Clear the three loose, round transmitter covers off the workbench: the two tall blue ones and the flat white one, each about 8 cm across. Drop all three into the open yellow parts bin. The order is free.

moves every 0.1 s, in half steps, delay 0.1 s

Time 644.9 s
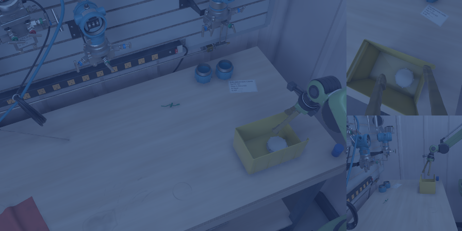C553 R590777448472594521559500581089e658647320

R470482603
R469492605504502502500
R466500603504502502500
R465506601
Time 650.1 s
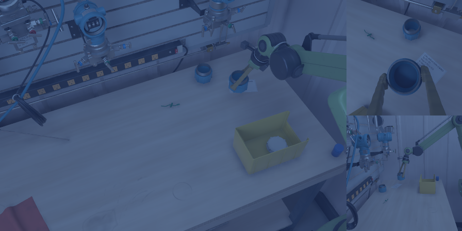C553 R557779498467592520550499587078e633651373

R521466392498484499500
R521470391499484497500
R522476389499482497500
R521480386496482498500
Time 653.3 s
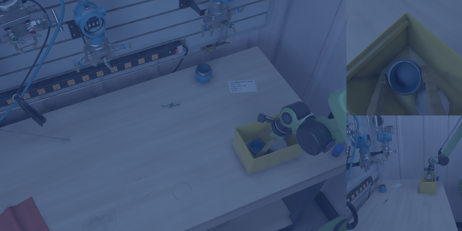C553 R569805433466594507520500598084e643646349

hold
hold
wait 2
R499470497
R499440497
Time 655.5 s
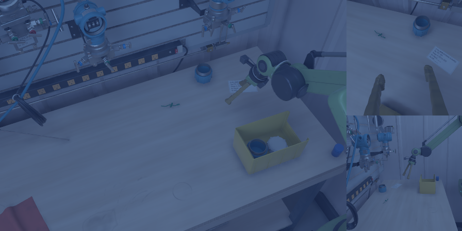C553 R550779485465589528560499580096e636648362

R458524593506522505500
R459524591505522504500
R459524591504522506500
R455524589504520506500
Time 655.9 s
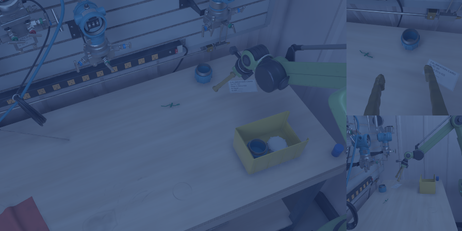C553 R541785506468588536573499569096e626654378

R453524588505520504500
R453524584505518504500
R462518570505514503500
R471510551504510502500
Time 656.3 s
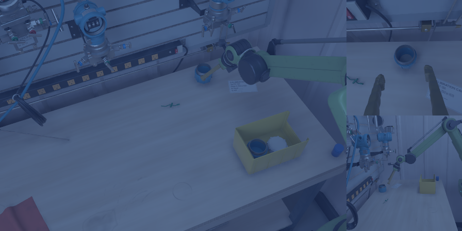C553 R530791525470586542582500557096e616663393

R483504525
hold
hold
hold
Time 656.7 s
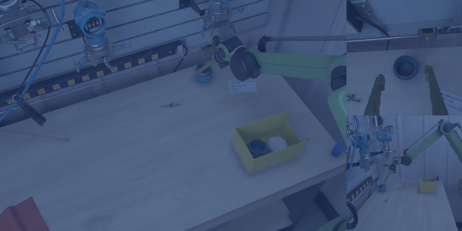C553 R526793533472585544584500554096e612667398

R497516512
R494534522
R489548528
R486546524
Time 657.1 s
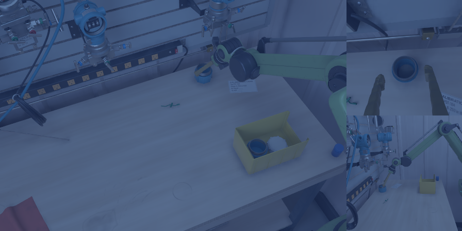C553 R526797535472585545584500554096e610670401

R487538518
R490528515
R495512506
hold
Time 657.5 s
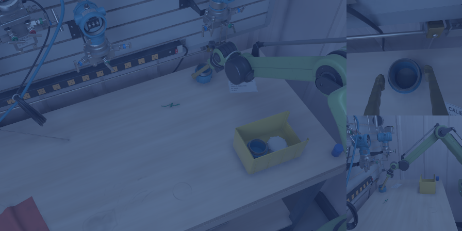C553 R523806540472585545584500554096e606676407

hold
R502496496502500501474
hold
R501496498
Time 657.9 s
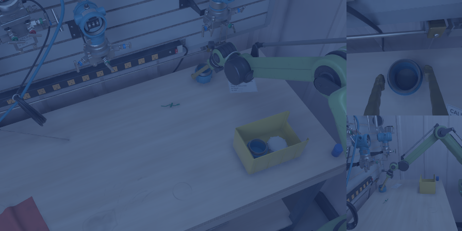C553 R523807540472585545584500554096e606676408

hold
hold
hold
hold
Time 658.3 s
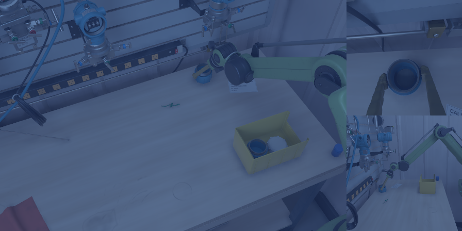C553 R523807540471585545584500554079e606676408

hold
hold
hold
R512484484500498500500
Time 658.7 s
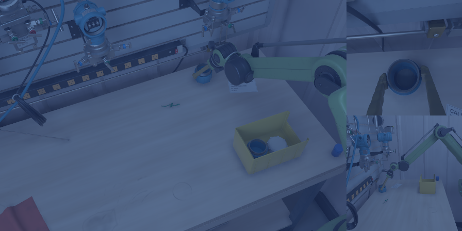C553 R523807540471585545584500554079e606676408

R524470465
R538456445498496499500
R546448431496494498500
R554446424496492498500
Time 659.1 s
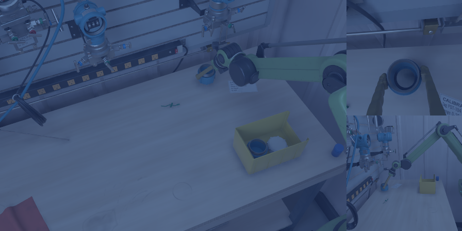C553 R527802533471585544583500555079e610670402

R557446419498490499500
R554452420499490497500
R556454420497490496500
R557454419497490496500
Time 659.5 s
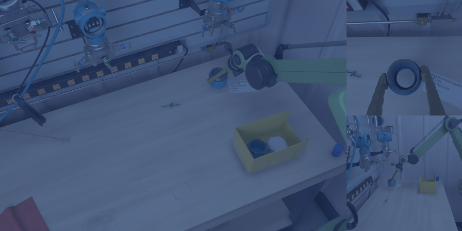C553 R539791517469586541579500561079e621659387

R558456417496490498500
R559458415496490498500
R558460417497490496500
R558462417499490497500
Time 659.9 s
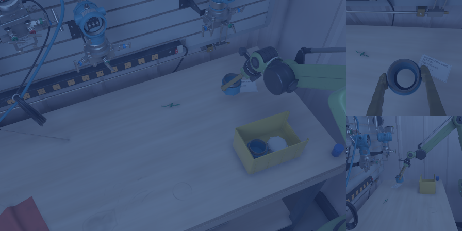C553 R551783500467587537575500567079e632651370

R557464414496490498500
R559466413496490498500
R561468414497490496500
R559470413497490496500
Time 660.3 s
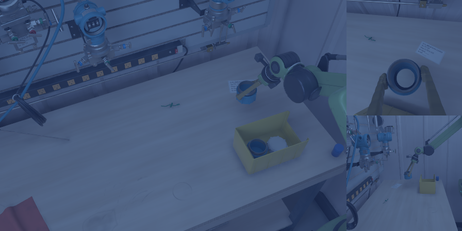C553 R563776482466588533569500572079e643646351

R559474413497490496500
R559478413498490499500
R563482410498492499500
R563488410499492497500
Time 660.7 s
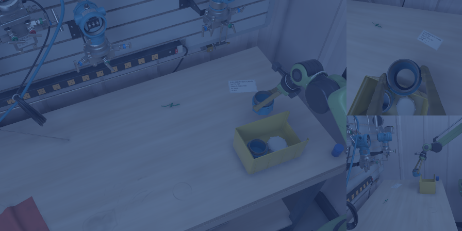C553 R576771463465589529564500577079e654645330

R559494415497492496500
R548498428496494498500
R538500445498496499500
R521500470
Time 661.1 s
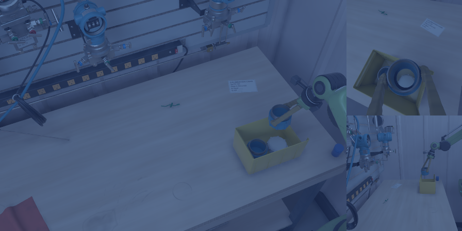C553 R588770446465590526559500580079e662649310

hold
hold
R501496498
hold
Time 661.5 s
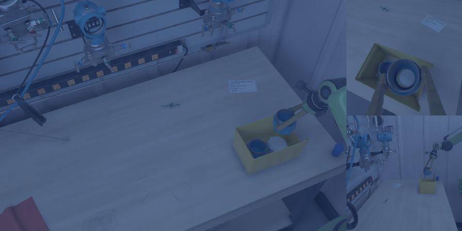C553 R591770443465590525559500581079e663650305

hold
R501520498500498500500
R501548498
R501572498
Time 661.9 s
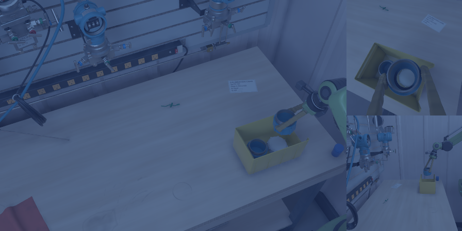C553 R591772442465590525558500581079e663650307

R502582496
R502578496
R501566498
R502548496
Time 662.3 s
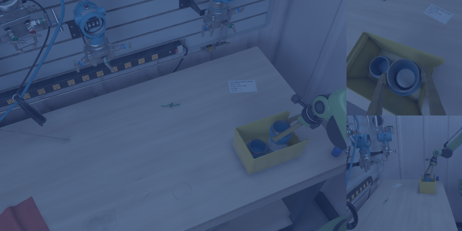C553 R591789443464590525558500581079e656646322

R502532496
R502514496
hold
hold
